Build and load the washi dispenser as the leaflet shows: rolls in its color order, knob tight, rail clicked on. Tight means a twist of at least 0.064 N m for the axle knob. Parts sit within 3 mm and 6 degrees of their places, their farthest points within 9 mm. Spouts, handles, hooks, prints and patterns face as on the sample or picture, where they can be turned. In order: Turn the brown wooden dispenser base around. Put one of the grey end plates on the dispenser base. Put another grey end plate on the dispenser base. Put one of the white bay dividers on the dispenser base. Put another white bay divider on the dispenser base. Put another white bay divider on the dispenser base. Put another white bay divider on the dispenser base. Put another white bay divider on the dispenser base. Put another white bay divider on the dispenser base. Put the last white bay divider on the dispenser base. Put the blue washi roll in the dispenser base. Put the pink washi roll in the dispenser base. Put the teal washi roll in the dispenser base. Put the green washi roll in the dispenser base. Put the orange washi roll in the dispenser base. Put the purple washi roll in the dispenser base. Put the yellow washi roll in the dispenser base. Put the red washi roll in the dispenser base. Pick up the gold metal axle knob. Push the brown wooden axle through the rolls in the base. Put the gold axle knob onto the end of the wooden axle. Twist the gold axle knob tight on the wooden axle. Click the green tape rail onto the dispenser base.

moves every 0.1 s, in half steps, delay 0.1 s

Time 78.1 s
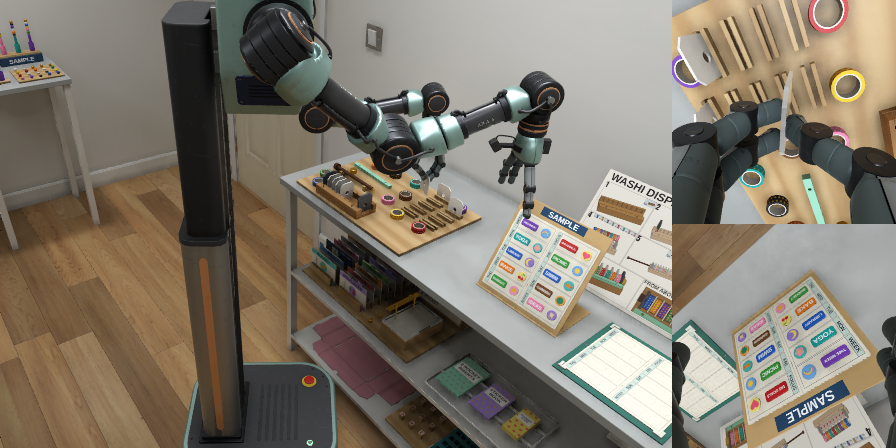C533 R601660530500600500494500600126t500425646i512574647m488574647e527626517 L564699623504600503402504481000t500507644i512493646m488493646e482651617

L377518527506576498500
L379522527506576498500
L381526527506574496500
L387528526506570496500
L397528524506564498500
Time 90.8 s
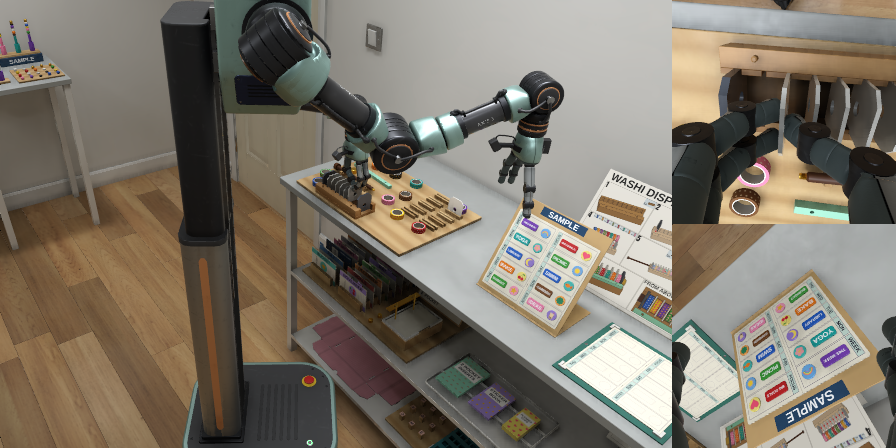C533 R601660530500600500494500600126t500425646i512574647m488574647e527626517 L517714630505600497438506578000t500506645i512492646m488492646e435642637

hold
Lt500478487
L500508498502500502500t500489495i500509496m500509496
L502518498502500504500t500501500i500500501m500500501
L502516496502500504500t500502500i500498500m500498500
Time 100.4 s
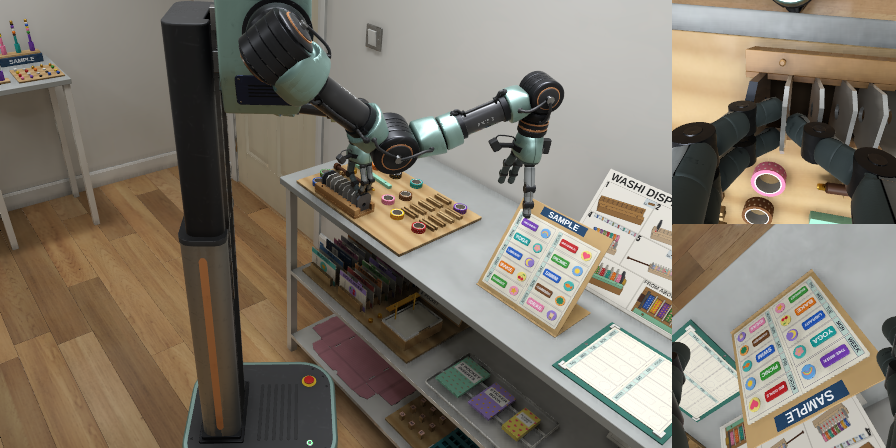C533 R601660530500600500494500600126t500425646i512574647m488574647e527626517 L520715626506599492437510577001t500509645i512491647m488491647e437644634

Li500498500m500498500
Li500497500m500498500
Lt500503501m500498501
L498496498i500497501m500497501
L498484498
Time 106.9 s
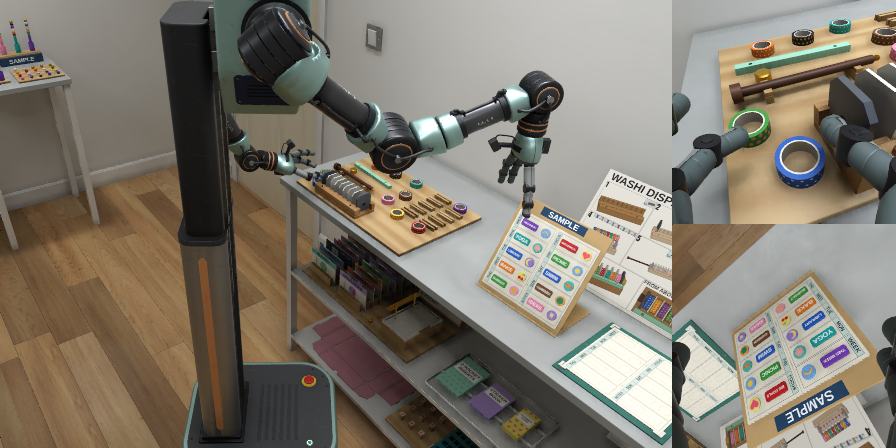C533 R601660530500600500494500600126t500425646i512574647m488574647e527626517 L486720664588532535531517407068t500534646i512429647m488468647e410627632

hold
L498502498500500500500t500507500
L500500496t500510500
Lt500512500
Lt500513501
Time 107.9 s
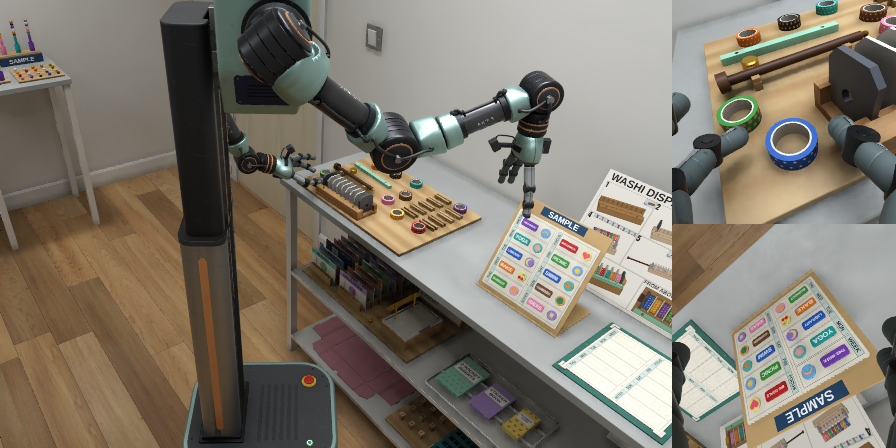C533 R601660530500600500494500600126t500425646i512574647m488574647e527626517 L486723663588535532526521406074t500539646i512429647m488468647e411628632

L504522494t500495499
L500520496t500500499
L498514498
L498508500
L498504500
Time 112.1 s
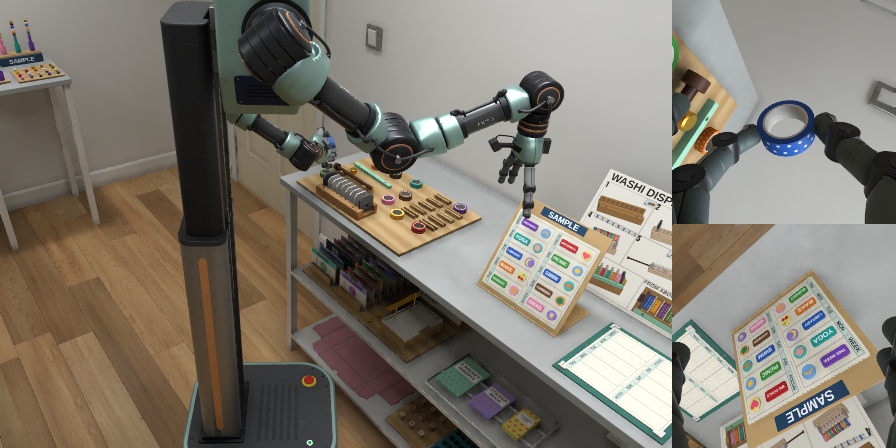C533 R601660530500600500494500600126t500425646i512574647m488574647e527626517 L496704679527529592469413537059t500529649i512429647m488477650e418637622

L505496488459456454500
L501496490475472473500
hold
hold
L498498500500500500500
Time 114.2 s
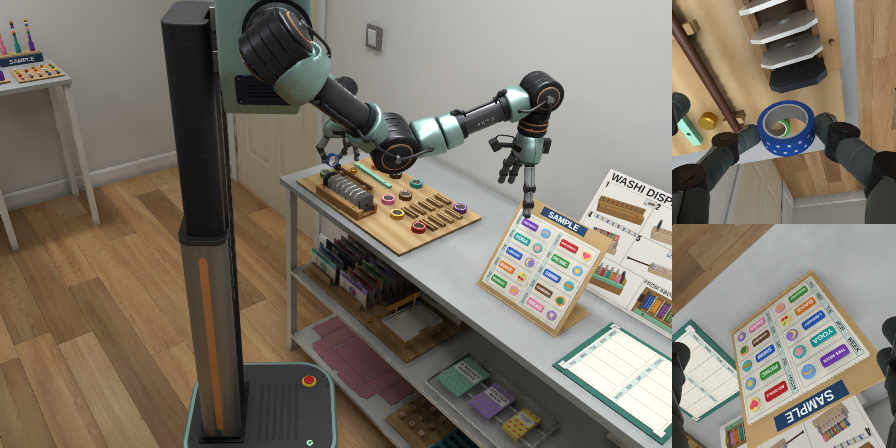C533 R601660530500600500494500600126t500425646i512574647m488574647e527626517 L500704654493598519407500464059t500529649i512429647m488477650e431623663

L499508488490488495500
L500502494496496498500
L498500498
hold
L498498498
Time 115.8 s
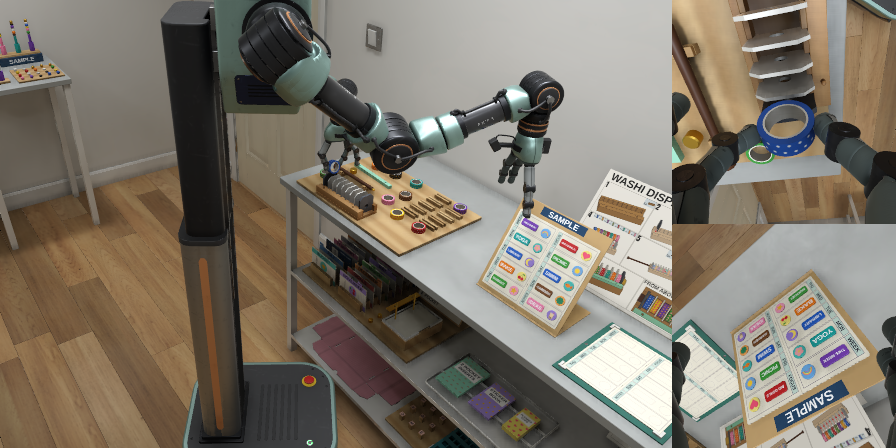C533 R601660530500600500494500600126t500425646i512574647m488574647e527626517 L501706649494599512411500455059t500529649i512429647m488477650e431624662

L492506504
L490502509
L494504506502500502500
L498506500504500508500
L504510494505500518500
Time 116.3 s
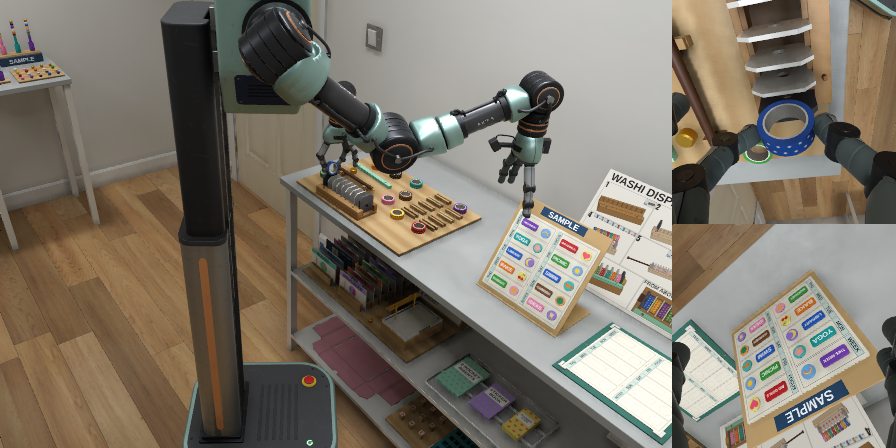C533 R601660530500600500494500600126t500425646i512574647m488574647e527626517 L500709651493599512411499455059t500529649i512429647m488477650e431624661

L510514491505502526500
L510518491507502524500
L503522490509502516500
L500526492506500508500
L498528496504500502500
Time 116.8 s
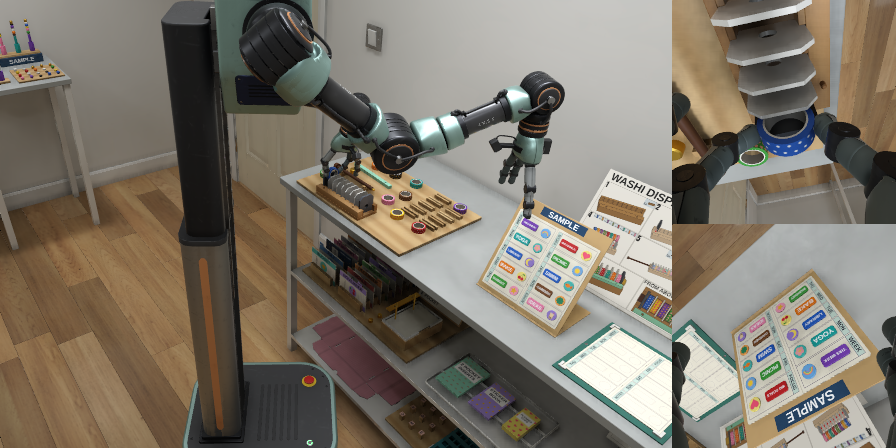C533 R602660530500600500494500600126t500425646i512574647m488574647e527626517 L501714649476595518412486455059t500529649i512429647m488477650e437640645

L498526498
L500522498502500500500
L500516498
L500508498
L498504498
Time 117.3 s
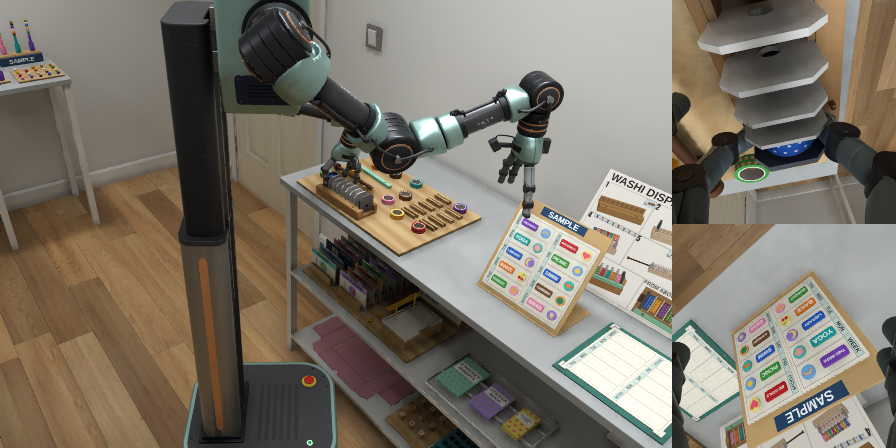C533 R601660530500600500494500600126t500425646i512574647m488574647e527626517 L502720649475595520412486455059t500529649i512429647m488477650e439644638

L498500498
hold
hold
Lt500508499m500493500
hold
Lm500493500
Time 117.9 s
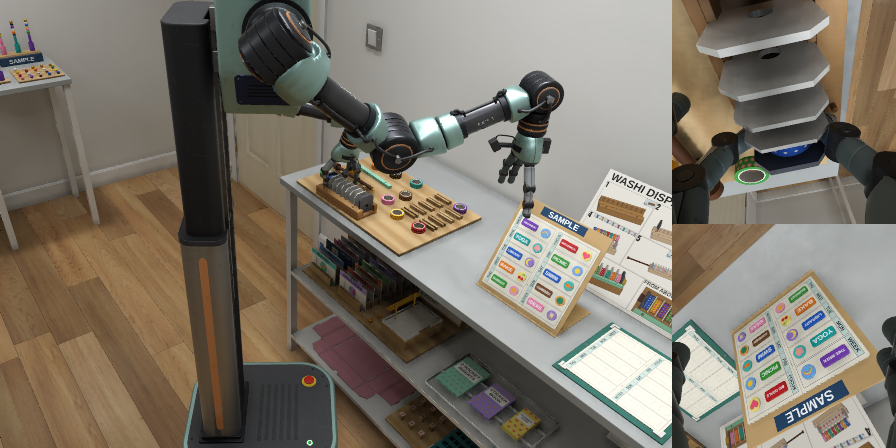C533 R601660530500600500494500600126t500425646i512574647m488574647e527626517 L502721649475595520412486455060t500530649i512429647m488476650e439644638

Lt500509499m500492500
Lt500508500m500491501
Lt500505500m500491501
Lm500494501
Lm500496501
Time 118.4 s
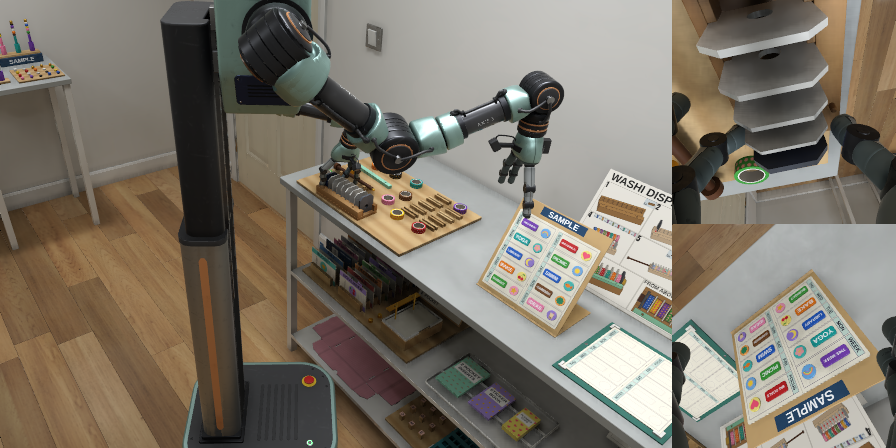C533 R601660530500600500494500600126t500425646i512574647m488574647e527626517 L502720649475595520412486455077t500542648i512429647m488468650e439644638

Lt500497499m500502499
Lt500495499m500500499
Lt500495499m500498499
Lt500495499m500498499
Lt500496499m500499499
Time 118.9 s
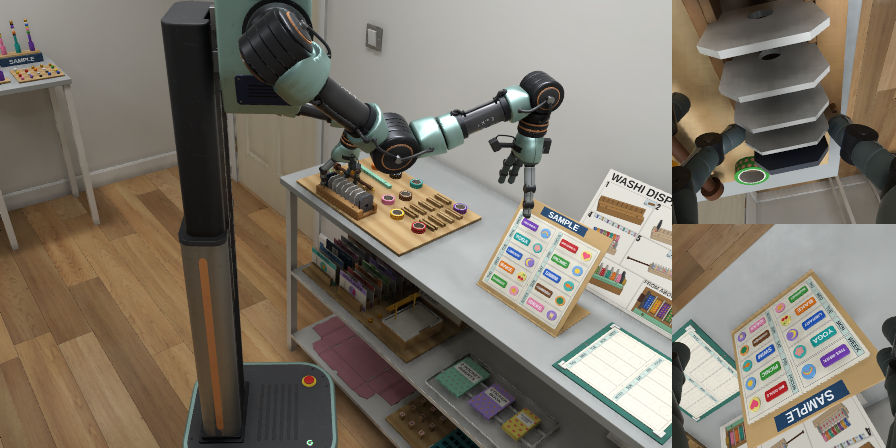C533 R601660530500600500494500600126t500425646i512574647m488574647e527626517 L502721649475595520412486455074t500538647i512429647m488464650e439644638

L498494498t500497499m500500499
L498478498m500501499
L502462498498500496500m500501499
L520456499483498481500m500501499
L538462496468494466500m500502499
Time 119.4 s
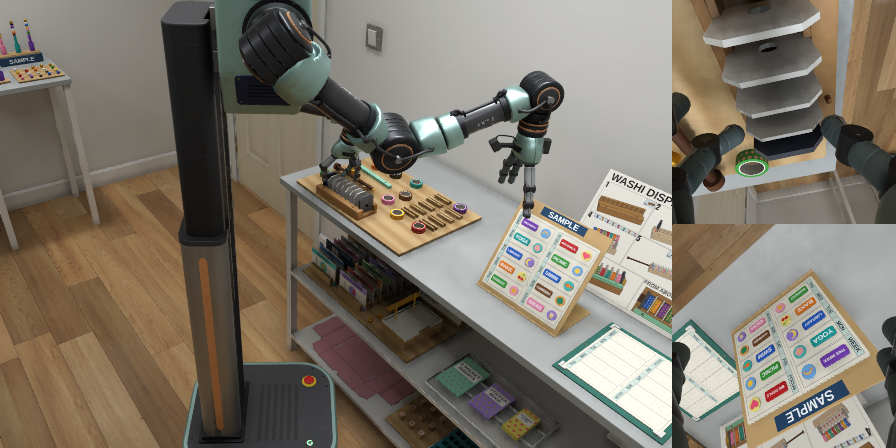C533 R601660530500600500494500600126t500425646i512574647m488574647e527626517 L502716649476595519412487455070t500534646i512429647m488465649e438642641

L548476493458492456500m500502499
L551490489451490453500m500502499
L555496487449490451500
L557498487449490449500
L554498491455490450500
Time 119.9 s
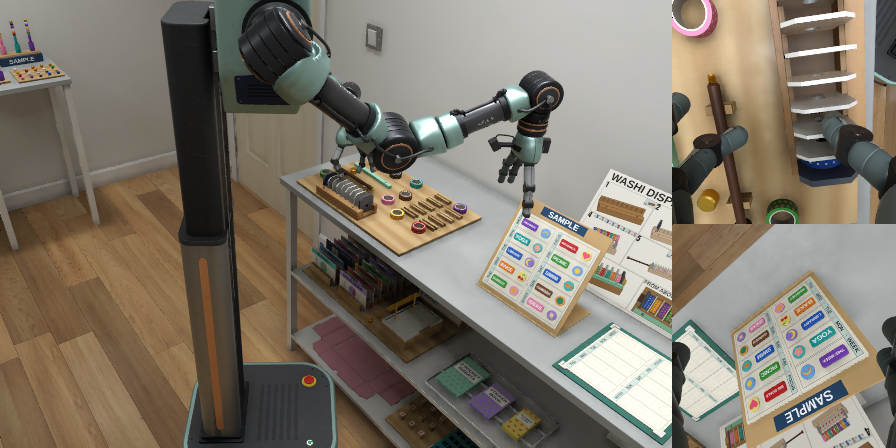C533 R601660530500600500494500600126t500425646i512574647m488574647e527626517 L515712646513597482413503451069t500534646i512429647m488467647e436620668

L546500495464490458500
L540502496468492464500
L538502494468492464500
L540504494466492464500
L542506492466492464500
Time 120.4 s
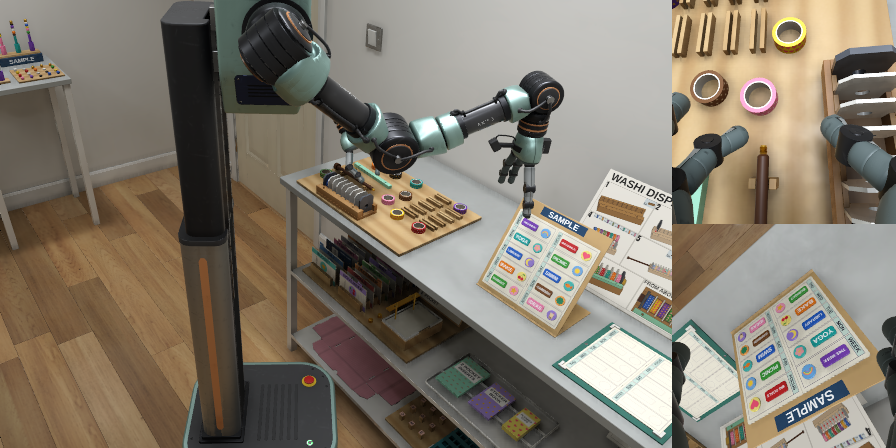C533 R601660530500600500494500600126t500425646i512574647m488574647e527626517 L529712644549573453421516441069t500534646i512429647m488467647e436621667

L540514490470494466500
L534528492472494467500
L530538492474494471500
L522538493483496479500
L510540493493498490500
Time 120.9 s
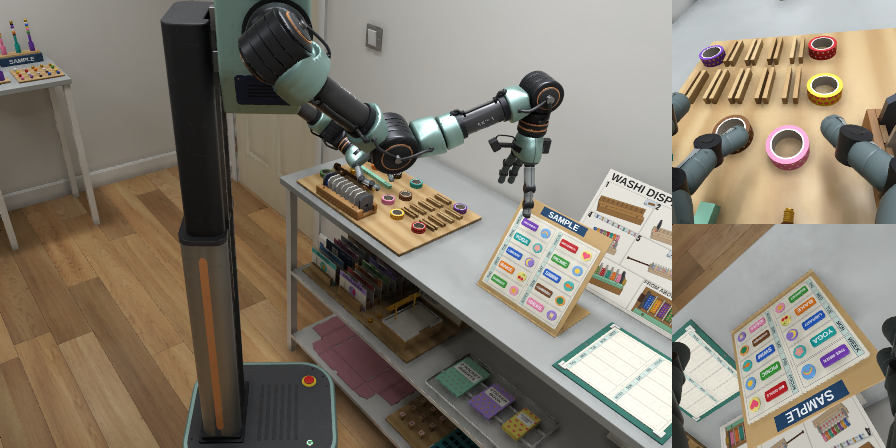C533 R601660530500600500494500600126t500425646i512574647m488574647e527626517 L540717642570540441430520431069t500534646i512429647m488467647e446639652

L500530496
L498512498500500500500
hold
hold
L496500498
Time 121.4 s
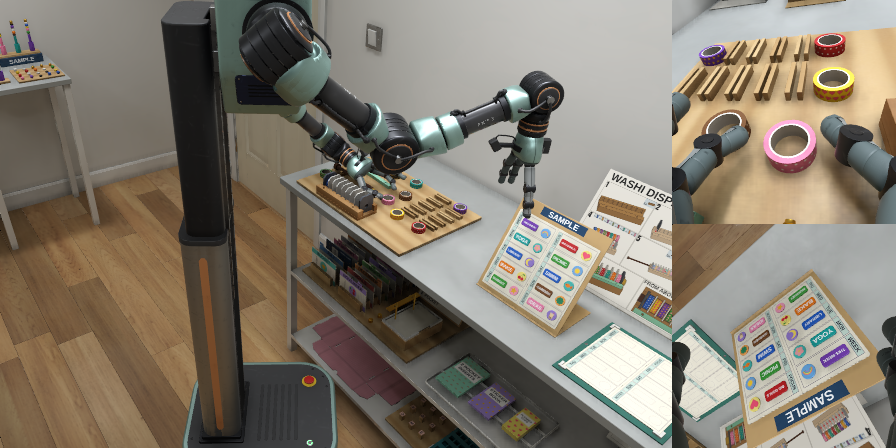C533 R601660530500600500494500600126t500425646i512574647m488574647e527626517 L541723641573534440432521430069t500534646i512429647m488467647e455643648

L498508498
L498518498502502500500
L498520498
L498518496
L496512496t500500499
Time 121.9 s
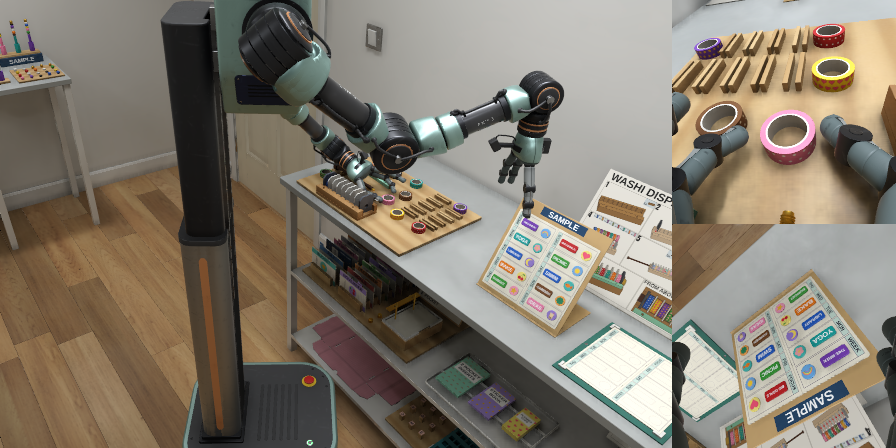C533 R601660530500600500494500600126t500425646i512574647m488574647e527626517 L541727641572534440431521430068t500534646i512429647m488467647e459645646

L496506496t500499498
hold
hold
hold
Lt500501501
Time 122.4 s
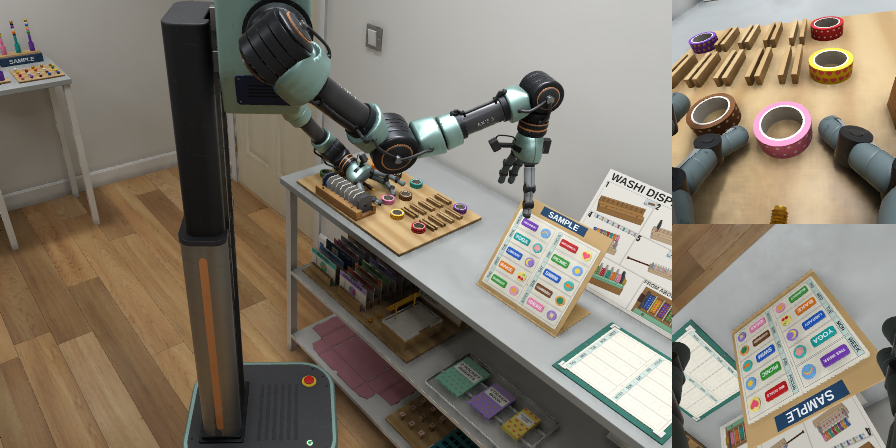C533 R601660530500600500494500600126t500425646i512574647m488574647e527626517 L541729641572534440431521430067t500532644i512429647m488467647e462645645

Lt500503502m500507500
Lt500500501m500504501
Lt500497503m500504502
Lm500504501
Lt500497502m500504501
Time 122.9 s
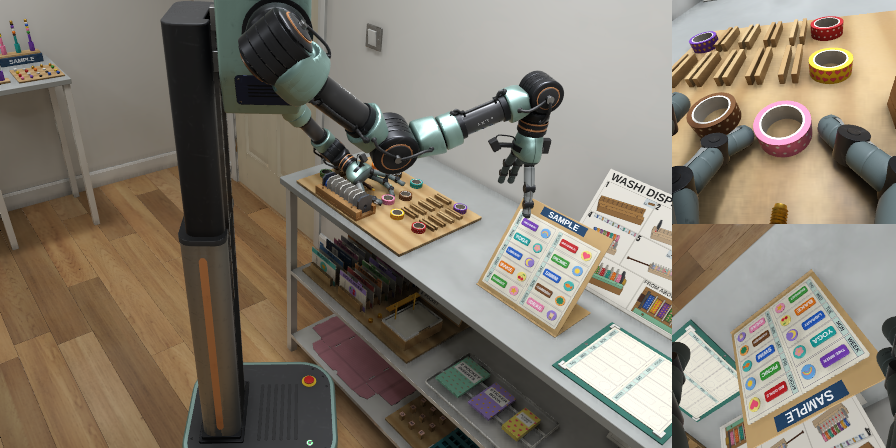C533 R601660530500600500494500600126t500425646i512574647m488574647e527626517 L541729641572534440431521430064t500531646i512429647m488471648e462645646

Lt500496502m500506500
Lt500496502m500506500
Lt500496502m500506500
Lt500493501m500506500
Lm500507499
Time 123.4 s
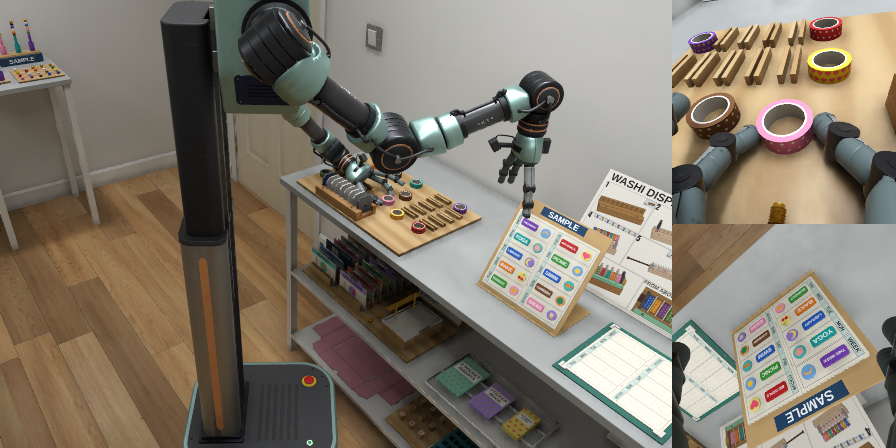C533 R601660530500600500494500600126t500425646i512574647m488574647e527626517 L541729641572534439431521431059t500529650i512429647m488476649e462645646

hold
Lt500495499
hold
L502496500
L502480500
L500460500
L496440498502500502500t500495500m501508499
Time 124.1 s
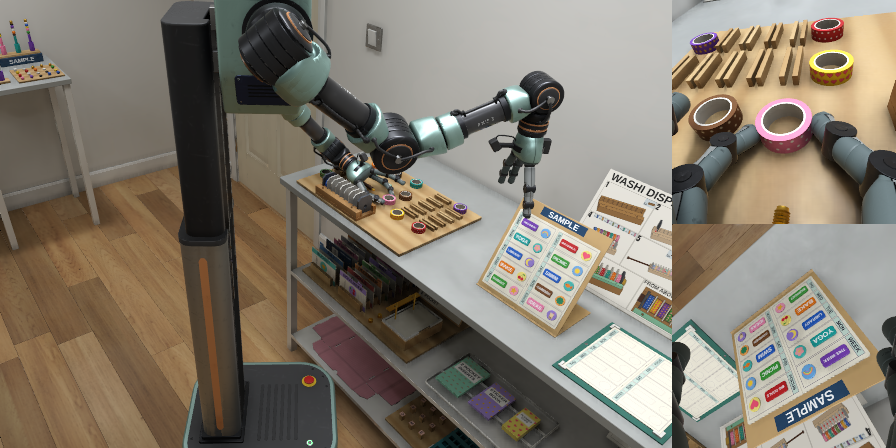C533 R601660530500600500494500600126t500425646i512574647m488574647e527626517 L541727641572535440431521431058t500527650i512429647m488476650e460645646

L494424496504500504500m501508499
L491422490508500508500m501508498
L489430485515502513500t500494500m501507498
L489436481521504519500m501507498
L489446477523504521500
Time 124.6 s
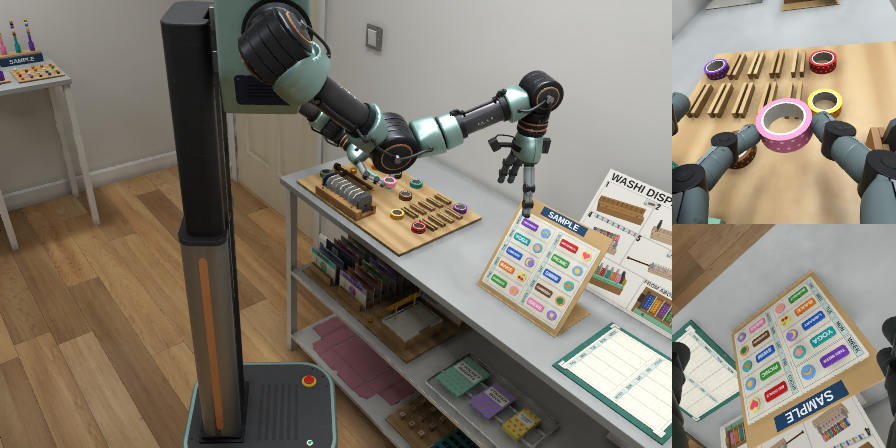C533 R601660530500600500494500600126t500425646i512574647m488574647e527626517 L539710640569544442429521432058t500528651i512429647m488476650e440633657

L487468477521504521500
L485486477521504521500
L485494477523504523500
L485496477525504525500
L485496477527504527500
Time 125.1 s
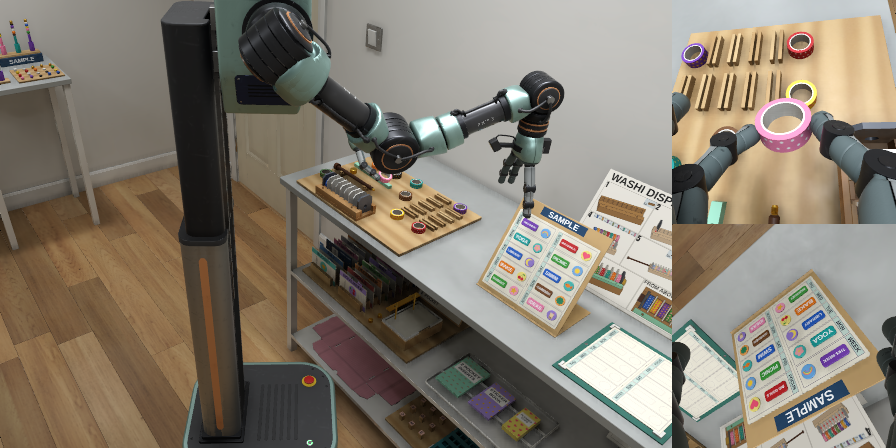C533 R601660530500600500494500600126t500425646i512574647m488574647e527626517 L536704635555568452423520440057t500527651i512429647m488476650e435622666

L485496477529504526500
L483496477532504528500
L481498475534504530500
L480498471538504534500
L480496469540504538500
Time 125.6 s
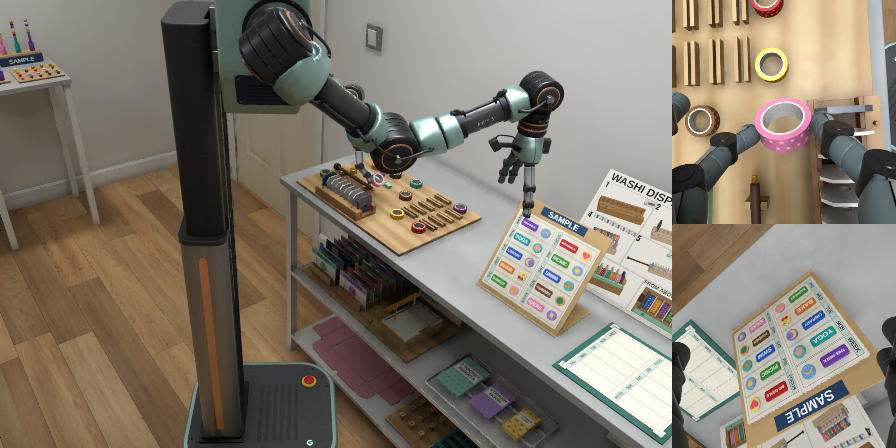C533 R601660530500600500494500600126t500425646i512574647m488574647e527626517 L531704629533590472416514448057t500527651i512429647m488476650e436630658

L478496467540506538500
L478496467538506538500
L480502469534506532500
L485510477523504525500
L489512487515504515500
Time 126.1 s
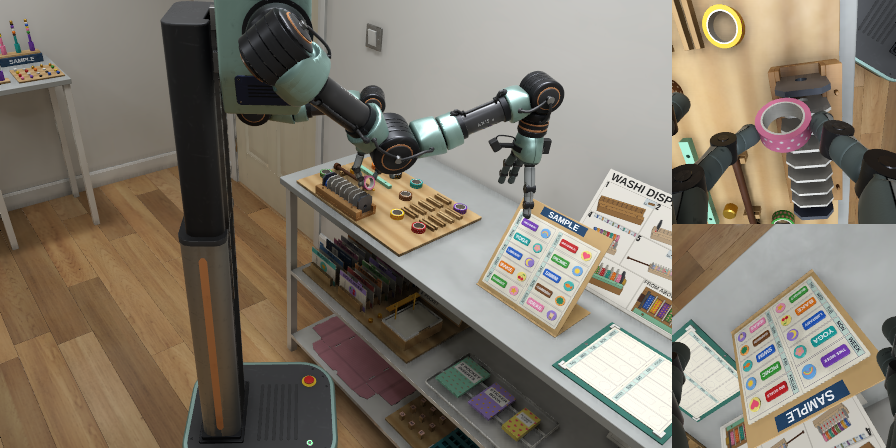C533 R601660530500600500494500600126t500425646i512574647m488574647e527626517 L526704622501600505411503454057t500527651i512429647m488476650e445650619

hold
hold
L498500500500500500500
L498500498
L496500496
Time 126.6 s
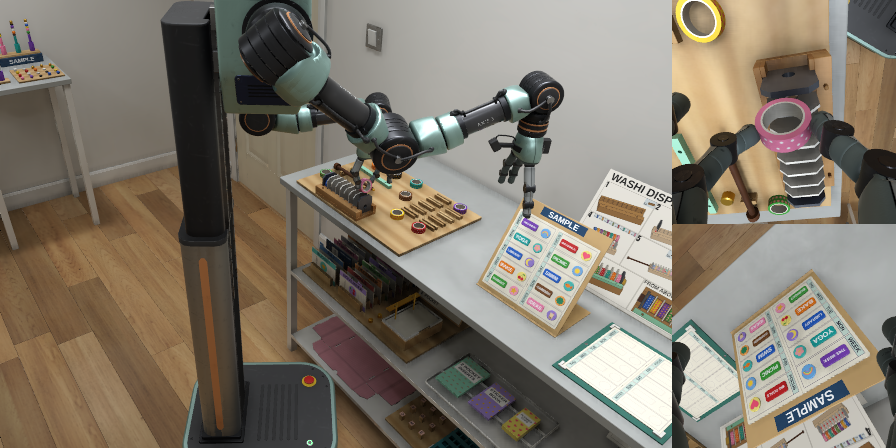C533 R601660530500600500494500600126t500425646i512574647m488574647e527626517 L524705621494599511411500455057t500527651i512429647m488476650e448651610

L488498495
L486496497
L490498499
hold
hold
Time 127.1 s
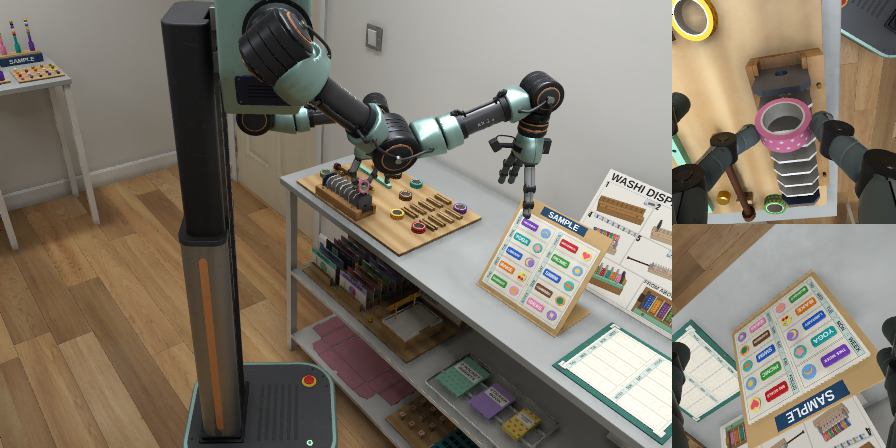C533 R601660530500600500494500600126t500425646i512574647m488574647e527626517 L522705620494599511411500455057t500527651i512429647m488476650e446651609

hold
hold
L500504498500500498500
L500510500
L494510504
L490504509
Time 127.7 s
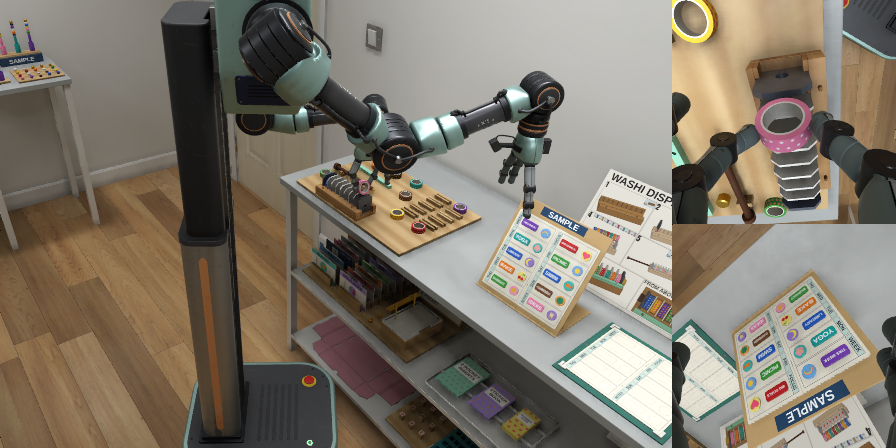C533 R601660530500600500494500600126t500425646i512574647m488574647e527626517 L523707620495599511411500455057t500527651i512429647m488476650e446651609

L492504506502502502500
L500506500504502506500
L506510494505500518500
L510514491505500526500
L510518493507500522500
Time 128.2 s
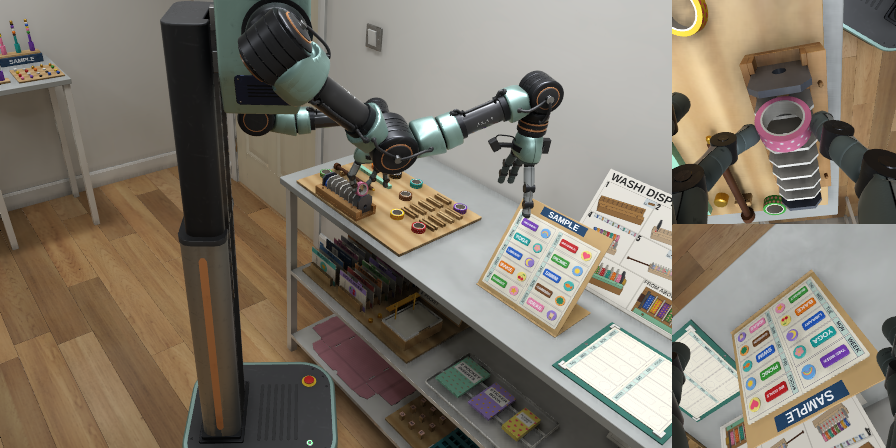C533 R601660530500600500494500600126t500425646i512574647m488574647e527626517 L522709621488598513410496456057t500527651i512429647m488476650e449652608

L504522494509502514500
L500526494506502508500
L498528496504500504500
L498528498
L500528498
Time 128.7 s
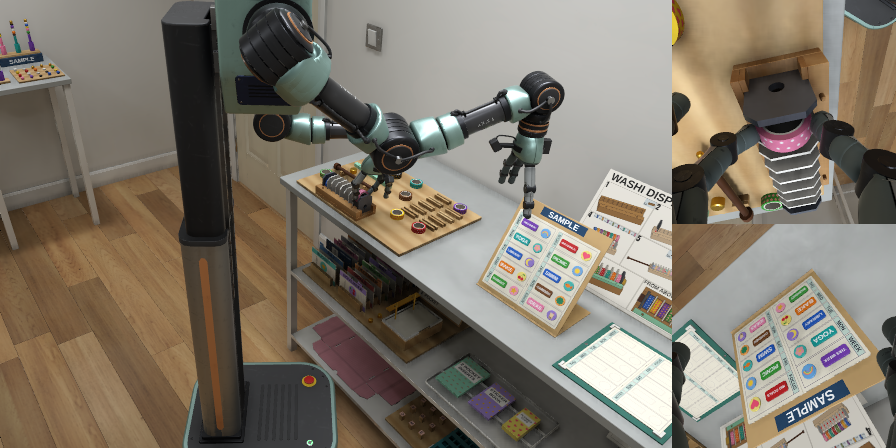C533 R601660530500600500494500600126t500425646i512574647m488574647e527626517 L523716620476595519411487456057t500527651i512429647m488476650e458653604

L500522500
L500512500
hold
hold
hold
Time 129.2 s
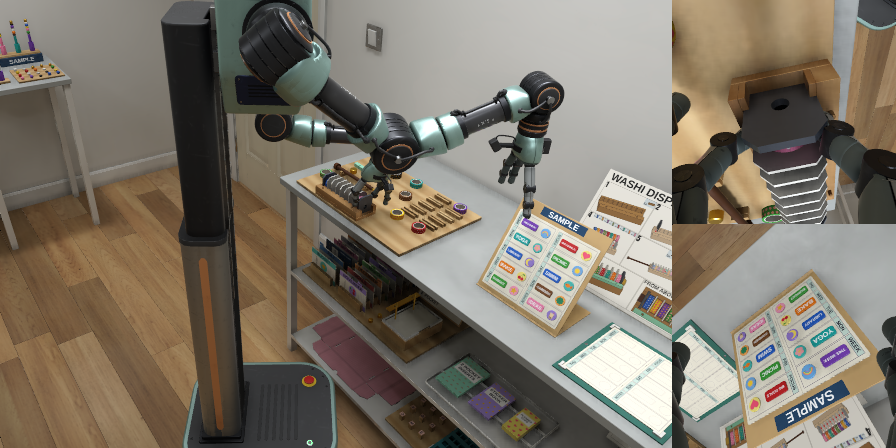C533 R601660530500600500494500600126t500425646i512574647m488574647e527626517 L524721620476595519411487456057t500527651i512429647m488476650e459653604

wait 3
Lt500506499m500493500
Lt500504498
Lt500504498
Lt500505498m500492500
Lt500508499m500491500
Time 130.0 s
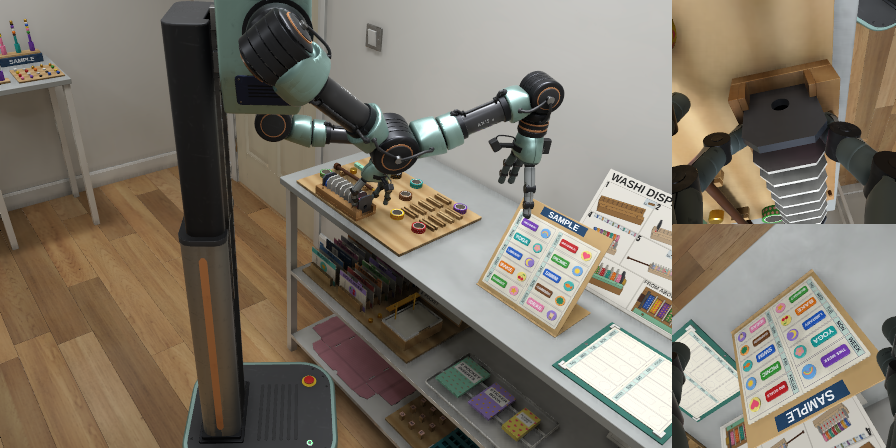C533 R601660530500600500494500600126t500425646i512574647m488574647e527626517 L524721620476595519411487456063t500530649i512429647m488471650e459653604

Lt500512500m500491501
Lt500514500
L498500500t500512500m500498501
Lt500504500m500502500
Lt500496499m500502499
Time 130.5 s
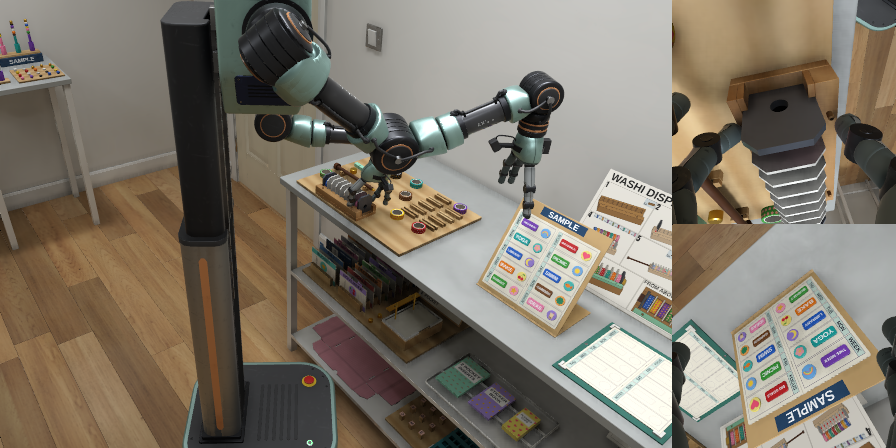C533 R601660530500600500494500600126t500425646i512574647m488574647e527626517 L524721620476595519411487456083t500546649i512429647m488463651e459653604

Lm500499499
Lt500495499m500498499
Lt500496499m500499499
Lt500496499m500500499
Lt500496499m500501499
L498498502t500496499m500501499
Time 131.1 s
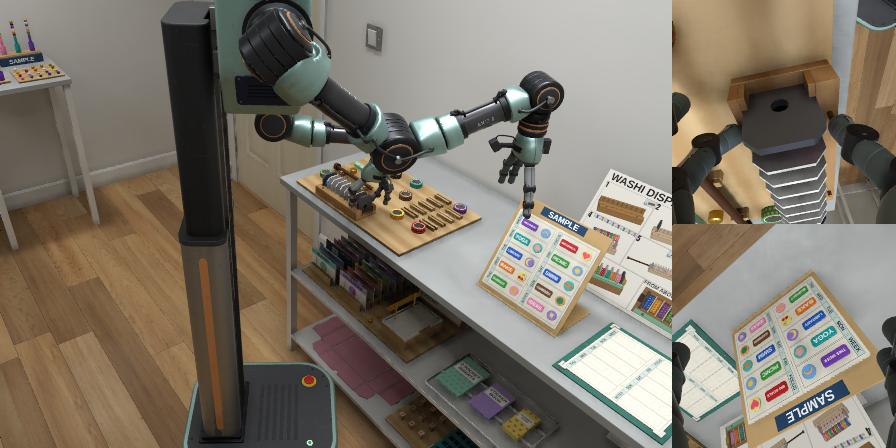C533 R601660530500600500494500600126t500425646i512574647m488574647e527626517 L524721620476595519411487456076t500539647i512429647m488464649e459653604

Lt500496499m500501499
Lt500497499m500502499
Lt500498499m500502499
Lm500502499
L498488498
